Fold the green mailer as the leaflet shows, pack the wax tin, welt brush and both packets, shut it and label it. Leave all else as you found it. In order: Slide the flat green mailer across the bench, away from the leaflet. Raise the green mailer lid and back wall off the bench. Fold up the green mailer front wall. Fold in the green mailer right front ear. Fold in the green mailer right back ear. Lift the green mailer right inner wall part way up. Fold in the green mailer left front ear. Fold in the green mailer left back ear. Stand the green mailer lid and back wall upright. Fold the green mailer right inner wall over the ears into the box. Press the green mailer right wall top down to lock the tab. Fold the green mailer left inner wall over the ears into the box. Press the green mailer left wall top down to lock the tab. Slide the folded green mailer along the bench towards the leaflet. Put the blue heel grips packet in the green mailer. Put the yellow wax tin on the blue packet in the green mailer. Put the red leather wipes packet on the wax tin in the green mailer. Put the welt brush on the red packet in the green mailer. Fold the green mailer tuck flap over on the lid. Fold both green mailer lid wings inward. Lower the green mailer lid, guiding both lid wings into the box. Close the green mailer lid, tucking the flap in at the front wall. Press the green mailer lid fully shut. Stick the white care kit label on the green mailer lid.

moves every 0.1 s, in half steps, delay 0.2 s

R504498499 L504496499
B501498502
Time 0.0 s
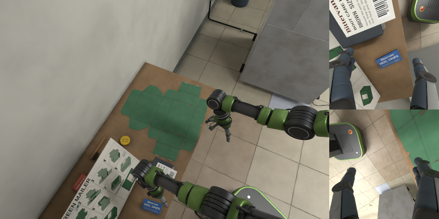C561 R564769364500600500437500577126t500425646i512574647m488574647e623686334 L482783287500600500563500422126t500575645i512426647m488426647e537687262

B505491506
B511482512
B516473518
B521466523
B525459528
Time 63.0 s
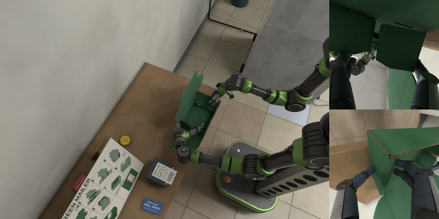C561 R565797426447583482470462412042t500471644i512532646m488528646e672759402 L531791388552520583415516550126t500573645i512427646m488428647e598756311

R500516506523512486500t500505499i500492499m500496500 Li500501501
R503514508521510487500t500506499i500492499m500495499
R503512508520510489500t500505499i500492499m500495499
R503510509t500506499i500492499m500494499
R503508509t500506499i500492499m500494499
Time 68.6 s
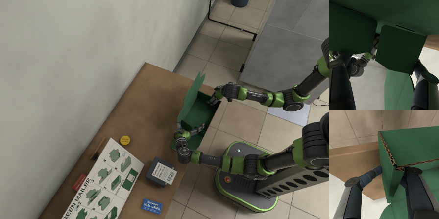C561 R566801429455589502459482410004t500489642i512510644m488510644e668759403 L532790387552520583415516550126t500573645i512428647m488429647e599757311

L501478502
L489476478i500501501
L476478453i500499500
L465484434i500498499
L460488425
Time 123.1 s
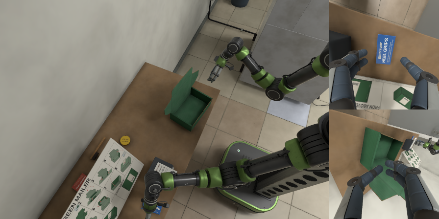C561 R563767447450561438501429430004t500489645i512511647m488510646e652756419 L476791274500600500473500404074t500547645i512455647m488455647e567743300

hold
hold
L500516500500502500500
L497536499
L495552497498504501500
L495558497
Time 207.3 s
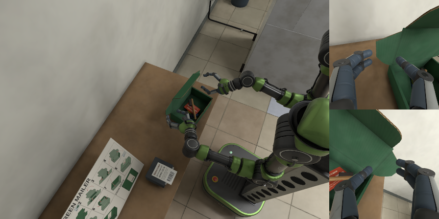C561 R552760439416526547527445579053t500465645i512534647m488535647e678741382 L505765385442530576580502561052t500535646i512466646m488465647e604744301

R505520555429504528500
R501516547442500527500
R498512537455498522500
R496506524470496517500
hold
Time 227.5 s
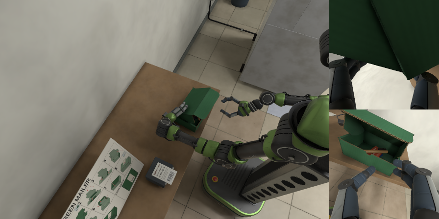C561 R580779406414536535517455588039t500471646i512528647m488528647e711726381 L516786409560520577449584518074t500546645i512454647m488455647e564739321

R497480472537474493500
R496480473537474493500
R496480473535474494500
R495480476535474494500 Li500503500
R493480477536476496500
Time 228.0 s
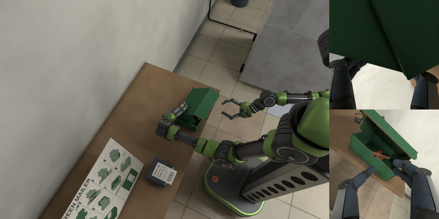C561 R579776400410533528499434575039t500471646i512528647m488528647e713726390 L516786409560520577449584518074t500546645i512454647m488455647e564739321

R491482478538476495500
R489482479538476495500
R488482481539476494500
R489482483539478494500
R488484486539478494500
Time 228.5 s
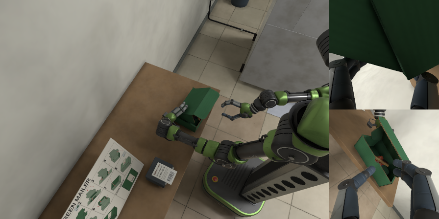C561 R577772396407531520485418555039t500471646i512528647m488528647e711727397 L516786409560520577449584518074t500546645i512455646m488455647e564739321

R487484487539480494500
R485484487539480494500
R481484489540482496500
R479486493540484496500
R470486495540486496500
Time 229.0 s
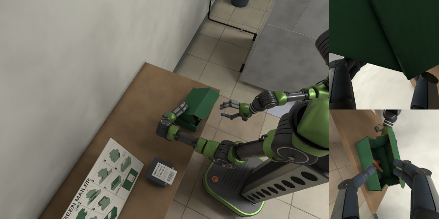C561 R574769393406530515475408529039t500471646i512528647m488528647e707729403 L516786409560520577449584518074t500546645i512455646m488455647e564739321

R460488500538490497500
R447490506532496497500
R441496511520502499500
R441500516507508501500
R452504515496510502500 Li500502501
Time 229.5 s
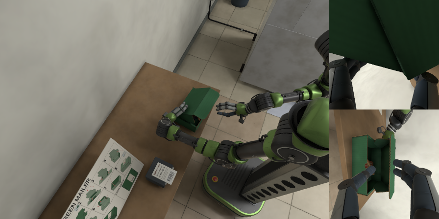C561 R567767393405529515471404503039t500471646i512528647m488528647e697735405 L516786409560520577449584518074t500546645i512455646m488455647e564739321

R462504514493510504500
R478502509
R489500505496504502500 Li500502500
hold
hold
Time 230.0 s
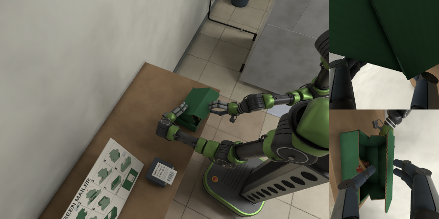C561 R558768396406528520473404505039t500471646i512528647m488528647e691738401 L516786409560520577449584518074t500546645i512455647m488455647e564739321

hold
R507520496498500496500
R508542494498500492500 L504498498500500500500i500502499
R505556497497500486500
R499558503497500481500
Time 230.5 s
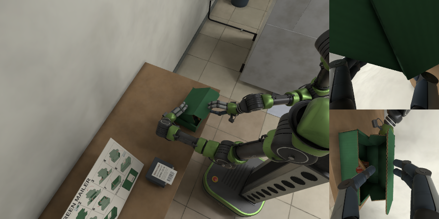C561 R559770396406529520472404506039t500471646i512528647m488528647e691738401 L516786409560520577449584518074t500546645i512455647m488455647e564739321

R491550509496500478500 Li500501500
R486540512496500479500
R482534513496502482500m500496500 L502500499i500499500
R480530514496500484500 L502500499501500502500
R479526515496500487500m500495500 L504500498500502504500i500498500
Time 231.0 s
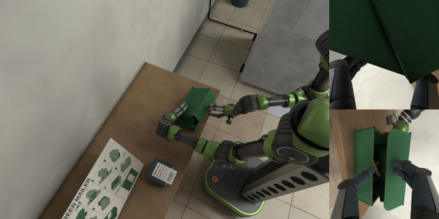C561 R557780397411541519460409508040t500471646i512528647m488530647e686740399 L516785409560520577449584518074t500546645i512456646m488455647e565740321

R480524514497500490500 L504500498500502504500i500499500m500501500
R487526509 L505502497503504510500t500499500
R496530502 L507504496503506514500
R503532496499500498500 L509504496505506520500
R508532494 L509506496504508522500t500498500i500501500m500501500
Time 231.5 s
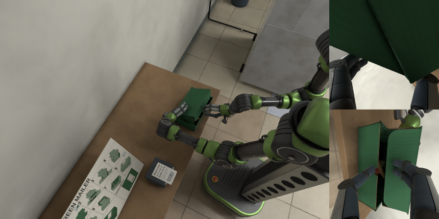C561 R554786399413546519455411510038t500471646i512528647m488526646e681741397 L516786409560523576444580520074t500547645i512455646m488455647e565740321

R512532492m500501500 L511506495504508522500
R512528492 L509506496504506522500
R510520493m500502500 L509506496504504516500
Rm500503501 L507504496
Lt500499501i500502501
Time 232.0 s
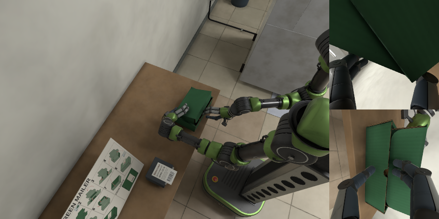C561 R556791398414547519454412510038t500471646i512528647m488525646e682741397 L517787408560529575435572524073t500545645i512455646m488456647e568741319

Rm500505501
Rm500505501
Lt500499500
R502494499499502498500t500496500i500503500m500510501 L504502500
R513472500495506485500t500492500i500508500m500516501 L500502500501498502500
R527448505491512469500m500517501 L498504501501496506500i500501500
R530430516485520452500m500515501 L498504501503498510500t500496500i500504500m500504500
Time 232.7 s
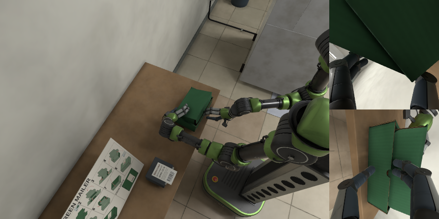C561 R557792398414548519454412510041t500470646i512529647m488527646e682741398 L517787408560529575434571525072t500545646i512455647m488456647e569741319

R524428526483524439500m500511500 L500506500503500514500t500491499i500509500m500508500
R495454538486520449500m500499500 L504506498504502518500t500485498i500515499m500512499
R467488546489512465500m500495500 L505508497504502521500t500489498i500515499
R464526536m500496500 Lt500493499
R478548520 Lt500496500i500512499m500501500
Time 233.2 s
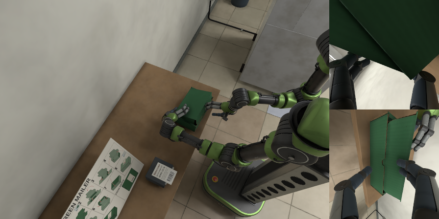C561 R560782402435573523431431525055t500464646i512536646m488537646e667744395 L516787408557532576429566526060t500537645i512453647m488465646e570741318

R492550506m500507502 Lt500497500i500507499m500498500
R496542500i500507502m500510502 Lt500497500i500502500m500498501
R496532500i500509502m500512503 L513506500499504498500t500499501i500497501m500495501
R494524501i500511502m500514503 L510506502t500503501i500492501m500491501
Ri500512502m500515503 L508504503500504496500t500506500i500490500m500489500
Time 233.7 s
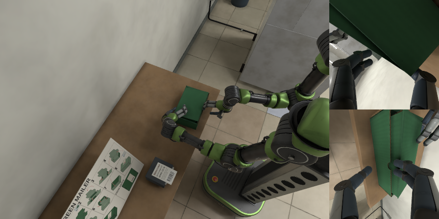C561 R558790405439576523429435527048t500464646i512530645m488528645e665744395 L516787408555535576425560526058t500541645i512464646m488465646e571742318

Ri500511502m500515502 Lt500505500i500492500m500491500
R495502498i500510501m500513501
hold
hold
Ri500505500m500508500 Lt500496501i500499500
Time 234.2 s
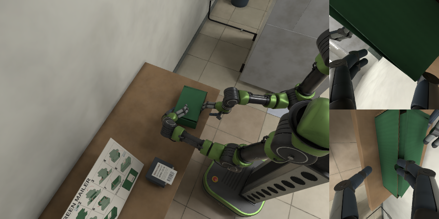C561 R558792405439576523429435527057t500464646i512538647m488537647e665744395 L516787408556534576426561528079t500551645i512455647m488454647e571742318

Ri500504500m500507500 Lt500495501
Ri500503500m500506500 Lt500494501
R496494500i500502500 L504502496t500493501
R498476496m500505500 L492492479t500493500
R504454494i500501501 L480482461t500492500
R507438492m500504500 L466474445
R512434492i500500501m500501500 L458468438t500495500
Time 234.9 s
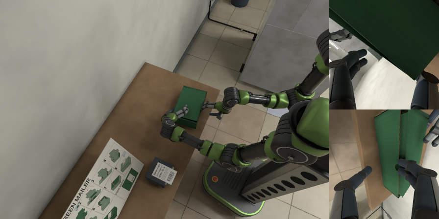C561 R558789405439576522429435527059t500464646i512539647m488541647e665744395 L514786405556534575426562528074t500546646i512454647m488454647e571742317

R510450493i500497500m500496500 L455466436t500501500
Ri500496499m500494500 L458468438t500503500
R504488498 L469476455t500504500
L483486475
hold
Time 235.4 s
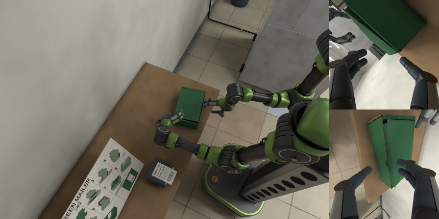C561 R559781404440576522428436527056t500464646i512536647m488537647e665744395 L506781394556534575426562528074t500546646i512454647m488454647e568741315

hold
hold
R484512508
R468524516
R456540520
R458548519
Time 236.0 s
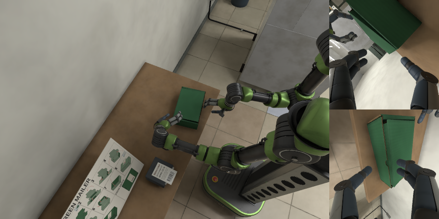C561 R558782404439576522428435527055t500464646i512536647m488536647e663744395 L505780393557534575427562528076t500547646i512454647m488454647e567741315

R470546512
R486538507
R496530502
R503524501
R503518501
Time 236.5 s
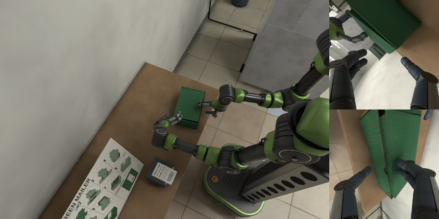C561 R551790407439576522428436527055t500464646i512536647m488536647e659745395 L505780393557534575427562528076t500547646i512454647m488454647e567741315

R503508501m500499499
R500492500
R502474499
R504448498
R506432499
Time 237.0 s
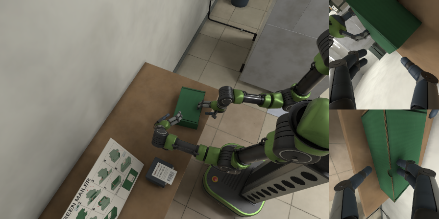C561 R552792407439576522428435527055t500464646i512536647m488536646e659745395 L505781393557534575427562528076t500547646i512454647m488454647e567741315

R508442498
hold
hold
hold
hold
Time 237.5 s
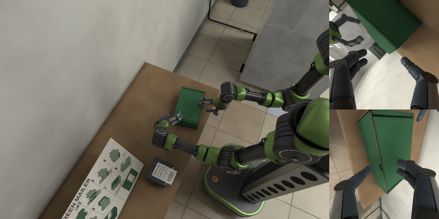C561 R552783407440576522428436527055t500464646i512536647m488535646e658745395 L505780393557534575427562528076t500547646i512454647m488454647e567741315

hold
R493482513488480504500t500509500i500492500m500492501 L504484453492484484500t500492500i500508500m500508500
R481468529476458510500t500512500i500488500m500489501 L507470407486468467500t500488500i500512500m500512500
R464458549467442519500t500512500i500488500m500488500 L512464367483456453500t500488500i500512500m500512500
R453458563465434524500t500513500i500488500m500487500 L518462352486450449500t500488500i500512500m500512500
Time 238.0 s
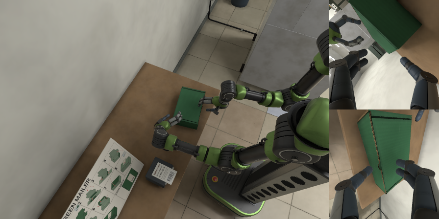C561 R551781408437577513427436524043t500470646i512530647m488530647e657745395 L505779388554532578429567521064t500541646i512460647m488460647e570742313

R446466576475430526500t500506500i500495500m500495500 L522466346491448451500t500488500i500512500m500512500
R445474583490424525500t500505498i500496499m500496499 L524468345497448453500t500488500i500512500m500512500
R450484583505422520500t500504500i500497500m500496500 L521470344500446455500t500496499i500503499m500503499
R456490578515420513500i500495500m500495500 L519470345503444456500t500488496i500510497m500509497
R462494572521420507500 L518478344505438457500t500498499i500502499m500502499
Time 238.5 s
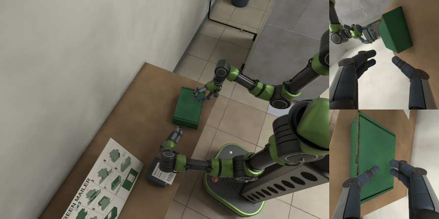C561 R540775421431566470431427499020t500482645i512520646m488519646e643743401 L508772358533523592452588495031t500524646i512476647m488476647e585744306

R468494570522420505500t500503499i500498499m500497499 L520488343505434457500t500489497i500509498m500509498
R469492569520418504500t500508497i500494498m500494498 L523506344507430456500t500502502i500500502m500500502
R471488568517418503500t500499500i500499500m500499500 L527524348508430454500t500496500i500503500m500503500
R473486563515422504500t500498501 L526546355510430457500t500488496i500510497m500510497
R478488555514430506500i500501501 L524564363511432463500t500503501i500499500m500499500
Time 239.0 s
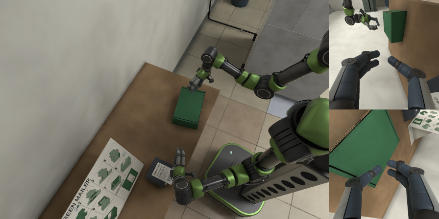C561 R533774435452568445448427455008t500488644i512513645m488513646e624737414 L511770328494515599485598484020t500518644i512481646m488481646e596744308

R483490542512442505500 L514576379508440476500
R489492532509456504500 L502580396505450487500
R494494519506472504500 L493572419500462496500i500497501m500497501
L489560438498474501500m500499501
L493538463
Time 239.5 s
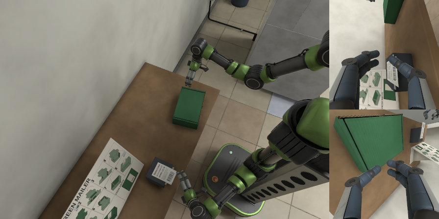C561 R530772443473571435471430435012t500485645i512515646m488514646e613729422 L511784305459514590507599488023t500520645i512481646m488481646e598744311

L497520481
L501508493498496501500
L501502497
hold
hold
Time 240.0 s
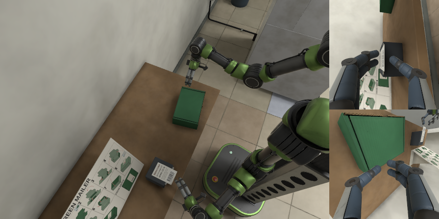C561 R530772444474572435473430433012t500485645i512515646m488514646e612729422 L510789300453514587507599488023t500521645i512480646m488480647e597744311

L489502514
L478506527
L463506534
L457502530
L466500521
hold
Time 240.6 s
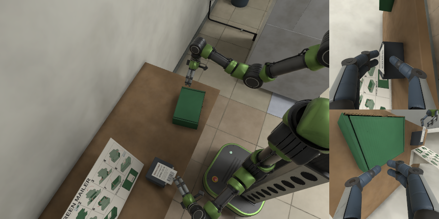C561 R530772444474572435473430433012t500485645i512515646m488514646e613729422 L506790304453514587507599488023t500521645i512480646m488480647e596744310

hold
hold
hold
Lt500497500i500503500m500504500
Lt500496500i500504500m500505500
Lt500496500m500505500
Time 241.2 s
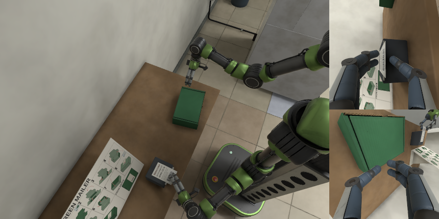C561 R530772444474572435473430433012t500485645i512515646m488514646e613729422 L502790306453514587507599488022t500520645i512481646m488481647e595745309

Lt500496500i500504500m500505500
Lt500496500i500504500m500505500
Lt500496500i500504500m500505500
Lt500496500i500504500m500505500
Lt500496500i500504500m500505500
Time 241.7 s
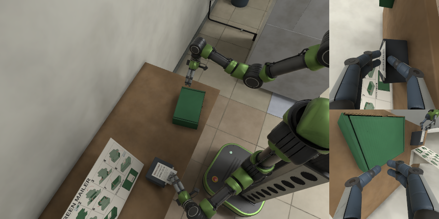C561 R530772444474572435473430433012t500485645i512515646m488514646e613729422 L502790306453514587507599488011t500515645i512486646m488488647e595745309

Lt500496500i500504500m500505500
Lt500496500i500504500m500505500
Lt500496500i500504500
Lt500496500i500504500m500501499
Lt500498499i500501499m500504498
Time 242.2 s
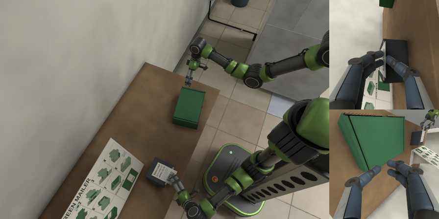C561 R530772444474572435473430433012t500485645i512515646m488514646e613729422 L503790306453514587507599488000t500509646i512492646m488493648e595745309

Lt500495497i500503498m500507497
Lt500491495i500506497m500510496
hold
Lt500491496m500510496
hold
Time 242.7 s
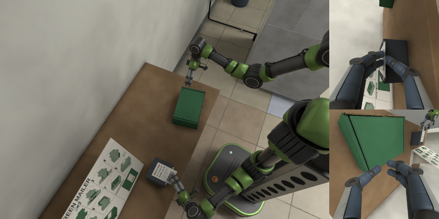C561 R530772444474572435473430433012t500485645i512515646m488514646e613729422 L502790306453514587507599488000t500507645i512493646m488494647e595745309

hold
L516490492i500506497
L532480484
L543468479
L545456478
L538448481
L533446486
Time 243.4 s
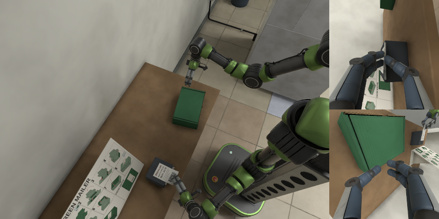C561 R530772444474572435473430433012t500485645i512515646m488514646e613729422 L506787304453514587507599487000t500507645i512493646m488495647e598744311

L530446485
L527448487
L521462489
hold
L507488496
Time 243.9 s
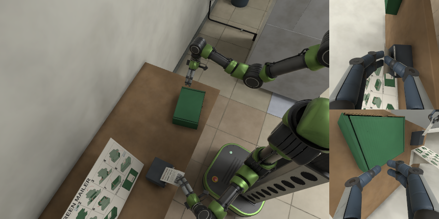C561 R530772444474572435473430433012t500485645i512515646m488514646e612729422 L513777301453515587507599487000t500507645i512493646m488495647e600744314

hold
L502498499
hold
L498494505499500498500
L482466527492494479500
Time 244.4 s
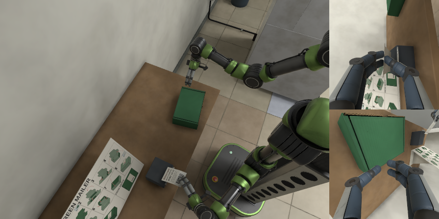C561 R530772444474572435473430433012t500485645i512515646m488514646e613729422 L514775300453514587507599487000t500507645i512493646m488495647e600744314

L464438554484490459500
L452430588477486453500
L450438614471488461500
L455456634471492474500
L464470643475496486500
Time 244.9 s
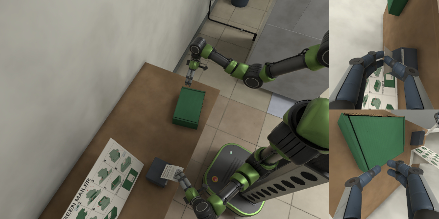C561 R530772444474572435473430433012t500485645i512515646m488514646e613729422 L508768309453531583527594480000t500507645i512493646m488495647e602744312

L476480648478498495500
L488488651480498501500
L501494654482498504500
L512498655484498508500
L523502654487496509500
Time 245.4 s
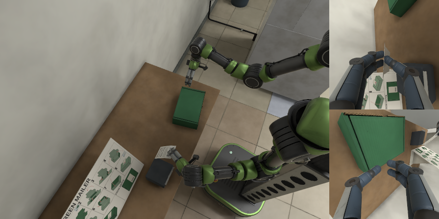C561 R530772444474572435473430433012t500485645i512515646m488514646e613729422 L501763337454549574535587465000t500507645i512493646m488495647e604744306

L535502650490496512500
L546502647494496514500
L558502643497496517500
L569500640501496520500
L578500635505498520500
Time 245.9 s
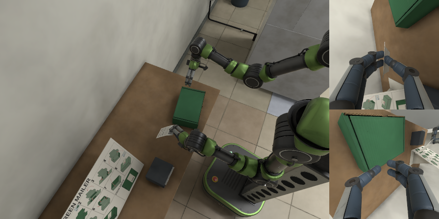C561 R530772444474572435473430433012t500485645i512515646m488514646e613729422 L507763370448551568530586458000t500507645i512493646m488495647e604744299

L586500632510500520500
L588502628517500521500
L593508624523500520500
L594516621529500519500
L591524611533502517500
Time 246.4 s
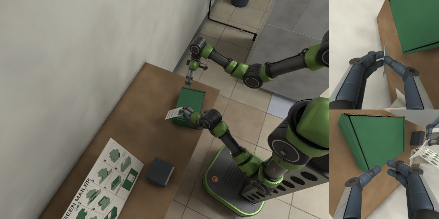C561 R530772444474572435473430433012t500485645i512515646m488514646e613729422 L521763394440541569520591463000t500507645i512493646m488495647e600743293

L585530599536504513500
L572532578532504511500
L559530556528504506500
L538522532
L521514516
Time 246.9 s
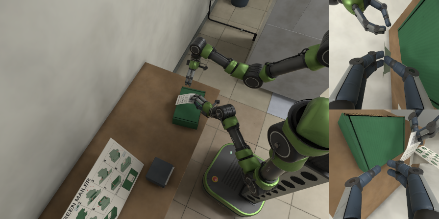C561 R530772444474572435473430433012t500485645i512515646m488514646e613729422 L537767414437519576510598483000t500507645i512493646m488495647e595744292

hold
L503502501502502499500
L502500499
hold
L502500499
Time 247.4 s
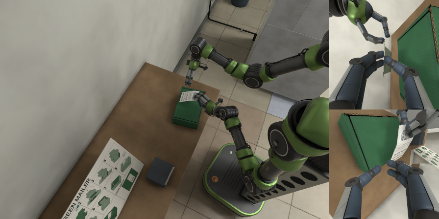C561 R530772444474572435473430433012t500485645i512515646m488514646e613729422 L540769417438514577509599489000t500507645i512493646m488495647e595744292

L504512498
L506524499
L508536498498498496500
L508540498498498492500
L509540496496500482500
